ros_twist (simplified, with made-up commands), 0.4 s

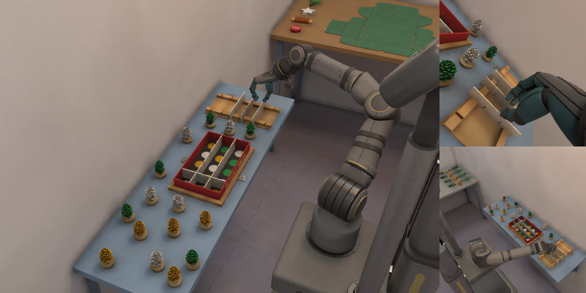R 413 -351 79, 6 1 -100, 100 5 6, 15, tips 12 26 104, 18 53 105, 4 53 106. Base. Camera 13 876 966, 31 -69 -65, -91 -41 0

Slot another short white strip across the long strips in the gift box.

twist: {linear: {x: 0.001, y: -0.002, z: -0.001}, angular: {x: 0.00, y: 0.00, z: -0.01}}
gripper: {position: 0.015}
thumb: {thumb_x: 0.000, thumb_y: 0.000, thumb_z: 0.000}
index: {index_x: 0.000, index_y: 0.000, index_z: 0.000}
middle: {middle_x: 0.000, middle_y: 0.000, middle_z: 0.000}
cmd_vel: {linear: {x: 0.000, y: 0.000}, angular: {z: 0.000}}
